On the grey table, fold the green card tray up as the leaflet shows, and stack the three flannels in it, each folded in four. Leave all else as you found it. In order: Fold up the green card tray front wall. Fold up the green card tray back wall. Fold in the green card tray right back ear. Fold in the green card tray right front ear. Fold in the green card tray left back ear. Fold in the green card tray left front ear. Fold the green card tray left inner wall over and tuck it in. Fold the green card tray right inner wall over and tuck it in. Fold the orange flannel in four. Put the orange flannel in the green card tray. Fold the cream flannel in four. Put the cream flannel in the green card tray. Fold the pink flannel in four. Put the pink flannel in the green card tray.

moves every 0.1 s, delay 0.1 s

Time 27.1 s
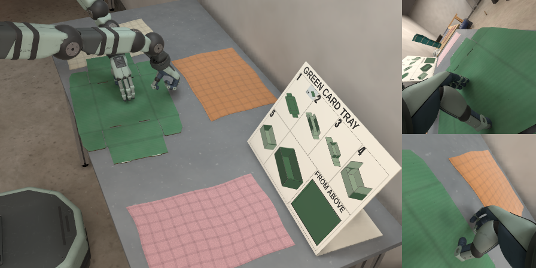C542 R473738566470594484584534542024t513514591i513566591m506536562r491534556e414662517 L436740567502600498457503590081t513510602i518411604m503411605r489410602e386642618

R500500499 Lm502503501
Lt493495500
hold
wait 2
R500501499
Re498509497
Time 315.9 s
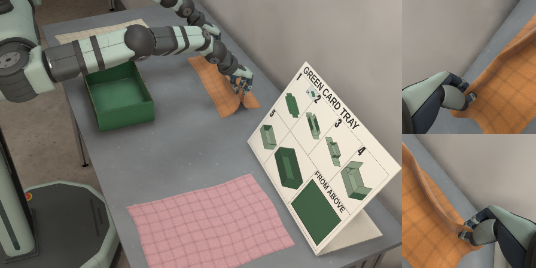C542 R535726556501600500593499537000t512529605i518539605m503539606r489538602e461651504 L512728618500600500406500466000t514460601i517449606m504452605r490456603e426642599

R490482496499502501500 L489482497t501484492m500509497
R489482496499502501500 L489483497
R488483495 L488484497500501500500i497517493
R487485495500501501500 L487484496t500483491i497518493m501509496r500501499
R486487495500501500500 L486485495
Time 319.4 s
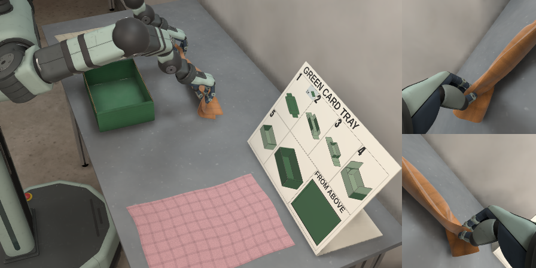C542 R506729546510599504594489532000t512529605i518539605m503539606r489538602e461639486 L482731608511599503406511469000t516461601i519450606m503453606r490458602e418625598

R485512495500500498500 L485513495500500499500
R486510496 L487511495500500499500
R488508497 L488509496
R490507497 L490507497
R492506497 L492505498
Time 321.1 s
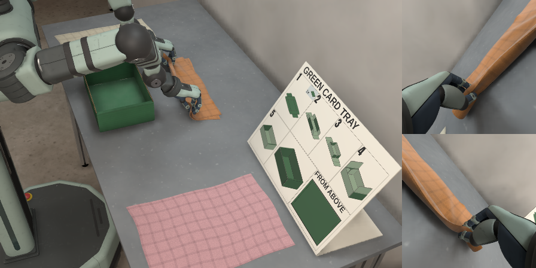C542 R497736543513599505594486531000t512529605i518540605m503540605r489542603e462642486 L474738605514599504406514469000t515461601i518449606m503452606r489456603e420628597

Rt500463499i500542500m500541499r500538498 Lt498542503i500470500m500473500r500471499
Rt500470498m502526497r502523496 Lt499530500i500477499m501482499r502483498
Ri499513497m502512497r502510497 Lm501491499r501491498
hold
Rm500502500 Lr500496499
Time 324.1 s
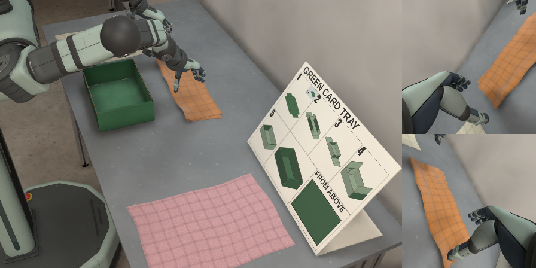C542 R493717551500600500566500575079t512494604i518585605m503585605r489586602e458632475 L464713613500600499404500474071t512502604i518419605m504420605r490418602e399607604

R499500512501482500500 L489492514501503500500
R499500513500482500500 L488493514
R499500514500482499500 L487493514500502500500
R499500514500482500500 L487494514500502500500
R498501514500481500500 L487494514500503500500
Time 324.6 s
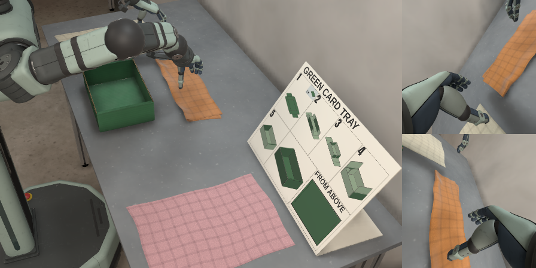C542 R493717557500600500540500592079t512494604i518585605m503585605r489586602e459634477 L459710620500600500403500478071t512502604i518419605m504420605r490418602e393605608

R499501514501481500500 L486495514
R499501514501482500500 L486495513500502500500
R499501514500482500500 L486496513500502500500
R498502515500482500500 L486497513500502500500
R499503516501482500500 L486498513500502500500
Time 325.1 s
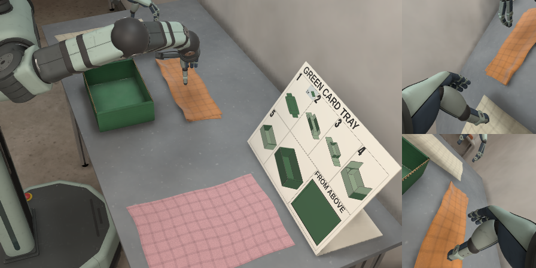C542 R492718566500600501503499600079t512494604i518585605m503585605r489586602e461639487 L451708628500600500402500482071t512502604i518419605m504420605r490418602e383603616

R499503516501482499500 L486497513500502500500
R499504515500482499500 L486498512500502500500
R499504514500483500500 L487498512
R499503512500486500500 L489499509500501500500
R499502508500491500500 L492499506
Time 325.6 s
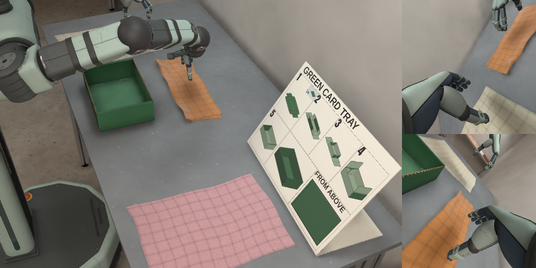C542 R493720574500600501472499596079t512494604i518585605m503585605r489586602e461645499 L444707634500600499401500485071t512502604i518419605m504420605r490418602e377604620

R499501503501496500500
R499500500501499500500 L498499500
hold
hold
L499499499
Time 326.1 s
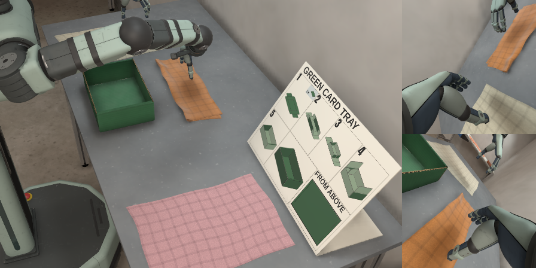C542 R492720575500600502468498595079t512494604i518585605m503585605r489586602e461646500 L444707635500600499401500485071t512502604i518419605m504420605r490418602e376604621

hold
R500499498
L499498498
R500500498
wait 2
R499503500
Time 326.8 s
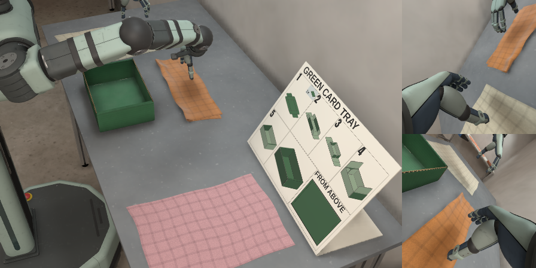C542 R493721575500600502469498595079t512494604i518585605m503585605r489586602e461646500 L443707635500600499401500485071t512502604i518419605m504420605r490418602e376603621

R498508502500499500500
R497515504
R497521505500499500500
R497525504
R498524502500499499500
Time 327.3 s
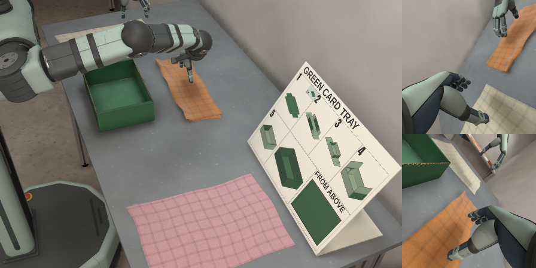C542 R492728577499600501467499594079t512494604i518585605m503585605r489586602e461653504 L443707635500600499401500485071t512502604i518419605m504420605r490418602e376603621

R498518500
R499512499
hold
R499501498
hold
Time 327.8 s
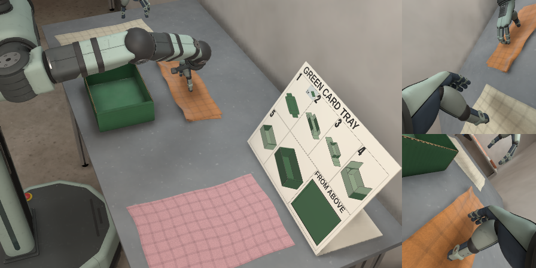C542 R492736578500600501466499594079t512494604i518585605m503585605r489586602e461656505 L443707635500600499401500485071t512502604i518419605m504420605r490418602e376603621

hold
R499500499
R499502499
R499503499
R499504499
R499504499
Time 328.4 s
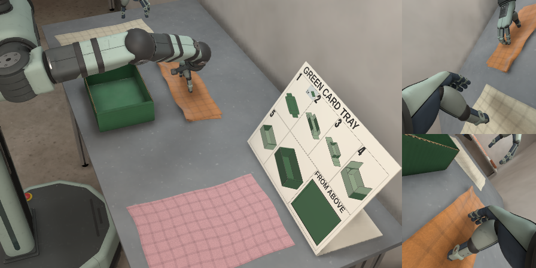C542 R492736578500600501466499594079t512494604i518585605m503585605r489586602e461657505 L443707635500600499401500485071t512502604i518419605m504420605r490418602e376603621

R499504499
R499504499
R499505499
R499505499
R499506498
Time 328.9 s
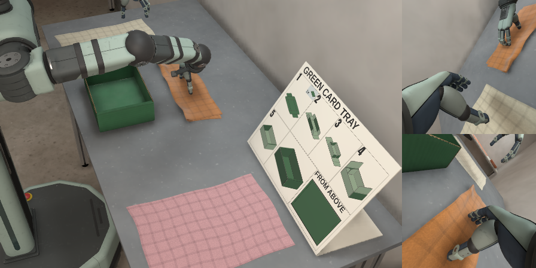C542 R492738578500600502466499594080t513493604i518585605m503585605r489586602e461659506 L443707635500600500401500485071t512502604i518419605m504420605r490418602e376603621

hold
hold
R499505498t500506501i500498500m500496500r500497500
Rt500507501i500497500m500495500r500495500
R499505498499500501500i500496499m500495500r500495500
Ri500496500m500494501r500495500
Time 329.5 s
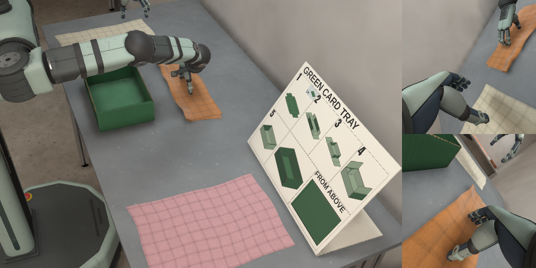C542 R492738578500600501466499594077t513493604i518583605m504583605r489582602e461659506 L443707635500600499401500485071t512502604i518419605m504420605r490418602e376604621

Rt500507500i500495500m500494500r500495500
R498504497i500494500r500495500
Rt500506500m500494500r500495500
Rt500508501i500494500m500494501r500495500
Ri500494501m500494501r500495500
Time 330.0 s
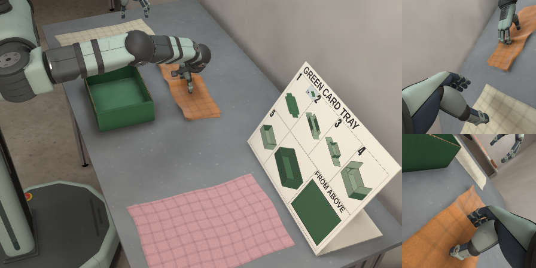C542 R492738578500600501466499594065t512499604i518576605m504577604r490575602e461659506 L443707635500600499401500485071t512502604i518419605m504420605r490418602e376603621

Rt500507500i500494500r500495500
Ri500495500m500495500r500495500
Rt501505500i500496500m500495500r500495500
Rt501507500i500495500m500495500r500495500
Ri500495500m500495500r500495500
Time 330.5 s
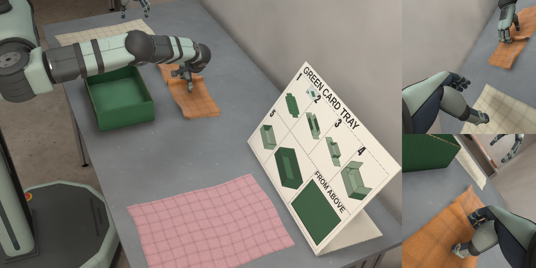C542 R492738578500600501466499594054t512504604i518570605m504571605r490567602e461659506 L443707635500600499401500485071t512502604i518419605m504420605r490418602e376603621

Rt501507500i500495500m500495500r500495500
Rt500506500i500495500m500495500r500495500
Rt500507500i500495500m500495500r500495500
Ri500495500m500496500r500495500
Rt501506500i500495500m500496500r500495500
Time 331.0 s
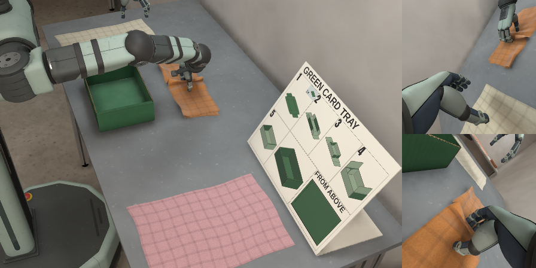C542 R492738578500600501466499594042t512510604i518565605m504564605r490559602e461659506 L443707635500600499401500485071t512502604i518419605m504420605r490418602e376603621

Rt501506500i500495500m500496500r500495500
Ri500495500m500496500r500495500
Rt500505500i500495500m500496500r500495500
Rt500505500i500495500m500496500r500495500
Ri500495500m500496500r500495500
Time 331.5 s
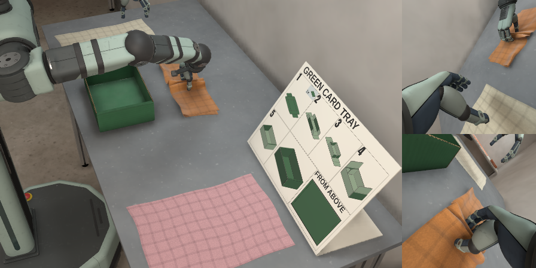C542 R492738578500600501466499594032t512514604i517559605m504558605r490552602e461659506 L443707635500600499401500485071t512502604i518419605m504420605r490418602e376603621

Rt500505500i500495500m500496500r500495500
Ri500495500m500496500r500495500
Rt500505500i500495500m500496500r500495500
Rt500505500i500495500m500496500r500494500
Rt501505500i500494500m500496500r500494500
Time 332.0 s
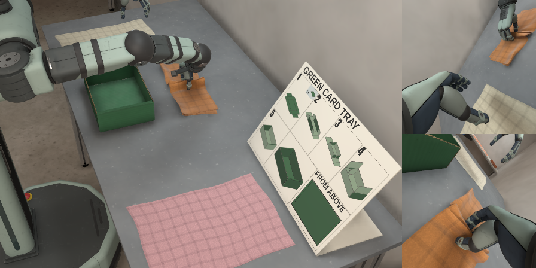C542 R492738578500600501466499594022t512519604i517554606m504552605r490544603e461659506 L443707635500600499401500485071t512502604i518419605m504420605r490418602e376603621

Rt501506500i500494500m500496500r500495500
Rt501506500i500493499m500496500
Rt500506500i500499499m500496500r500498499
Rt500506500m500496500
Rt500507500m500495500
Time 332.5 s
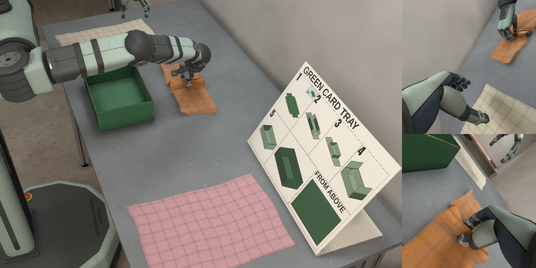C542 R492738578500600501466499594012t512523605i518550605m504546605r489539603e461659506 L443707635500600499401500485071t512502604i518419605m504420605r490418602e376603621

Rt500502500m500495500
Rm500495500
Rm500494499
Rt501513497i500496499m500497498r500503500
Rt502526491i499489496m500495496r500503500
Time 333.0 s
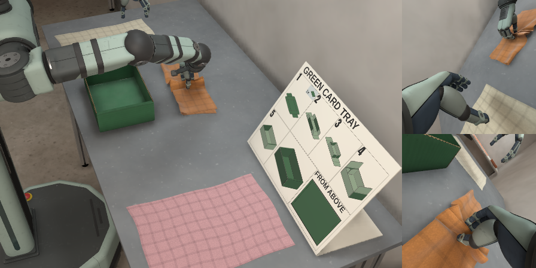C542 R492738578500600501466499594010t513523605i518550605m503542606r489539602e461659506 L443707635500600499401500485071t512502604i518419605m504420605r490418602e376603621

R499504497t504537483i499483493m501491494r500502500
Rt504536481i499484492m501489494
Rt503531483
hold
Ri496486493r500499500
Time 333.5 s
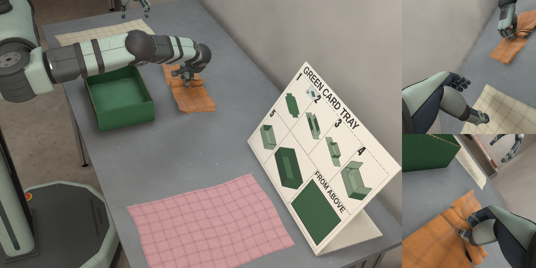C542 R492738578500600501466499594000t516532604i521545604m507543605r489541602e461659506 L443707635500600499401500485071t512502604i518419605m504420605r490418602e376603621

R498504498
hold
Ri498485493
hold
R498503498
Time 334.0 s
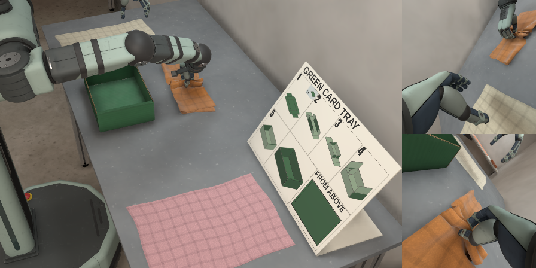C542 R492738578500600501466499594000t516532604i516546604m506543605r489540602e461659506 L443707635500600499401500485071t512502604i518419605m504420605r490418602e376603621

R498502498
R499500498
R499496498
R498492499m498489495
R498487499t502531483
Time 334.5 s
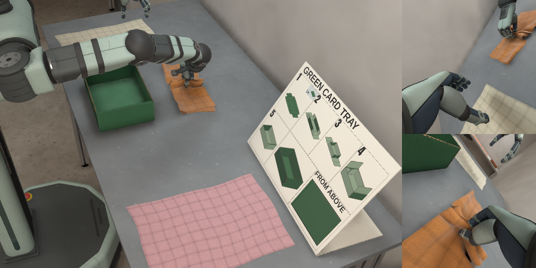C542 R492737578500600500466499594000t516532604i515545604m506542605r489540602e461657506 L444707635500600499401500485071t512502604i518419605m504420605r490418602e376603621

R499483499
R499479499i502485493m499489494r500499500
R499477499
R499475498i502484492
R499473498t502531482m501489494
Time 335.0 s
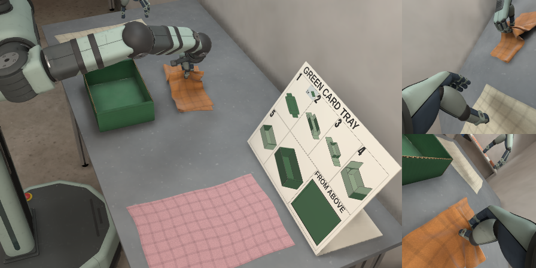C542 R492726578500600500466499594000t515533604i515546604m503542605r489539602e461650504 L443707635500600499401500485071t512502604i518419605m504420605r490418602e376603621

R499472498
R498472498499500500500i500483492r500499500
R498473498m500488494
R497473499
R497472498
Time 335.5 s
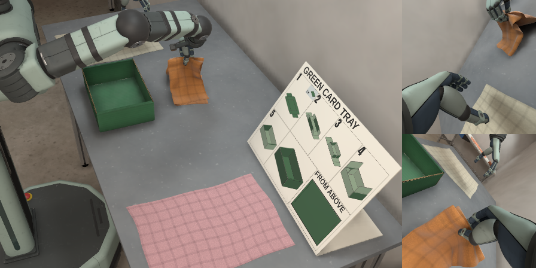C542 R491712577500600500467500594000t517532604i518546604m505542606r489539602e459641502 L443707635500600499401500485071t512502604i518419605m504420605r490418602e376603621

R497473496t501532482m500488493
R496474494500499500500
R495474493
R494473492
R493475491
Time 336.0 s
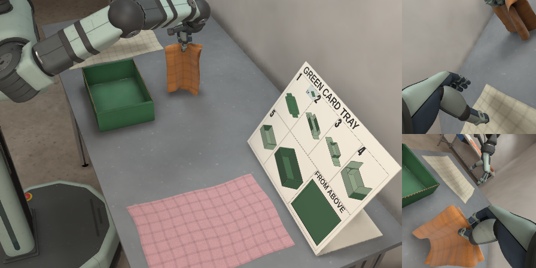C542 R489698575500600500466500594000t517533604i518546605m503541606r489539602e456632498 L443707635500600499401500485071t512502604i518419605m504420605r490418602e376603621

R493477491
R493480491
R493482492
R494485493
R495488494
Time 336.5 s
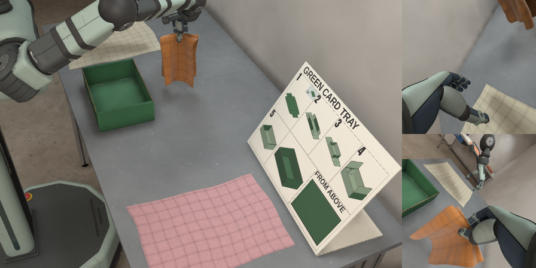C542 R486688571500600500466500594000t517533604i518546605m503541606r489539602e453625493 L443707635500600499401500485071t512502604i518419605m504420605r490418602e376603621

R496491495
R498494496
R499496497
R499498498
hold
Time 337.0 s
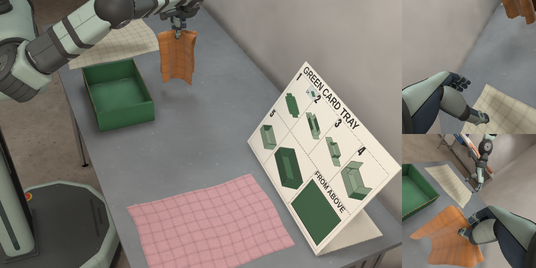C542 R485685570500600499466500594000t517533604i518546605m503541606r489539602e452623492 L443707635500600499401500485071t512502604i518419605m504420605r490418602e376603621

hold
hold
hold
hold
hold
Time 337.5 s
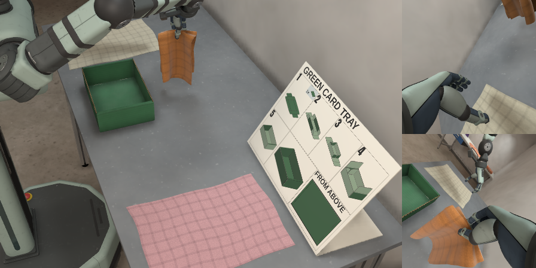C542 R485685570500600499466500594000t517533604i518546605m503541606r489539602e452623492 L443707635500600499401500485071t512502604i518419605m504420605r490418602e376603621

hold
hold
hold
hold
hold
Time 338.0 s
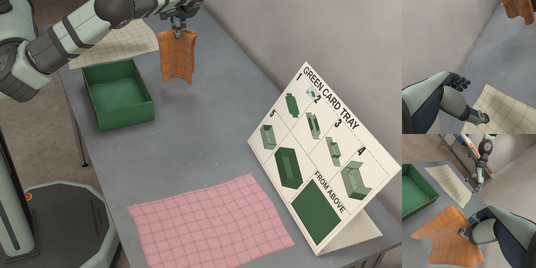C542 R485685570500600499466500594000t517533604i518546605m503541606r489539602e452623492 L443707635500600499401500485071t512502604i518419605m504420605r490418602e376603621

hold
hold
hold
hold
hold
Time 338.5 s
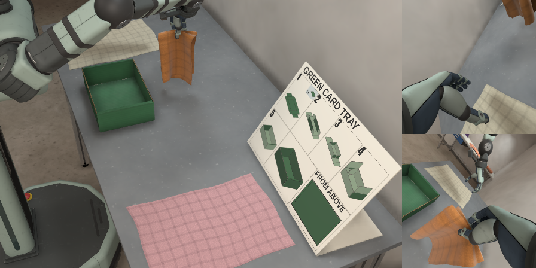C542 R485685570500600499466500594000t517533604i518546605m503541606r489539602e452623492 L443707635500600499401500485071t512502604i518419605m504420605r490418602e376603621

hold
hold
hold
hold
hold
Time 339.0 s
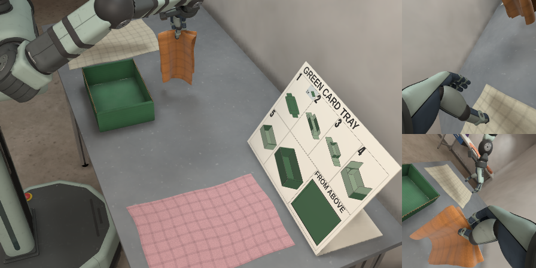C542 R485685570500600499466500594000t517533604i518546605m503541606r489539602e452623492 L443707635500600499401500485071t512502604i518419605m504420605r490418602e376603621

hold
R499499497
R499499496
R500499493
R501500489500499500500
R501500485e503503490
